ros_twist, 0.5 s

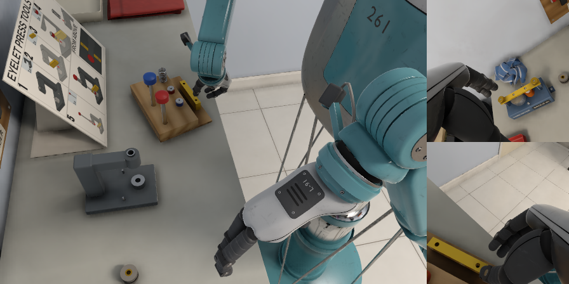R 231 -380 78, 34 -39 -86, -94 -6 -34, 24, tips 15 27 124, 21 66 125, 4 67 125. L 389 129 340, 0 0 -100, -100 0 0, 96, tips 15 12 123, 21 -106 124, 4 -106 125. Base. Camera 535 249 761, -29 -54 -79, -90 44 3

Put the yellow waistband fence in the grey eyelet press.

right_twist: {linear: {x: 0.006, y: -0.017, z: -0.019}, angular: {x: 0.00, y: 0.00, z: 0.01}}
right_gripper: {position: 0.024}
right_thumb: {thumb_x: 0.000, thumb_y: 0.000, thumb_z: 0.000}
right_index: {index_x: 0.000, index_y: 0.000, index_z: 0.000}
right_middle: {middle_x: 0.000, middle_y: 0.000, middle_z: 0.000}
left_twist: {linear: {x: 0.000, y: 0.000, z: 0.000}, angular: {x: 0.00, y: 0.00, z: 0.00}}
left_gripper: {position: 0.096}
left_thumb: {thumb_x: 0.000, thumb_y: 0.000, thumb_z: 0.000}
left_index: {index_x: 0.000, index_y: 0.000, index_z: 0.000}
left_middle: {middle_x: 0.000, middle_y: 0.000, middle_z: 0.000}
cmd_vel: {linear: {x: 0.000, y: 0.000}, angular: {z: 0.000}}
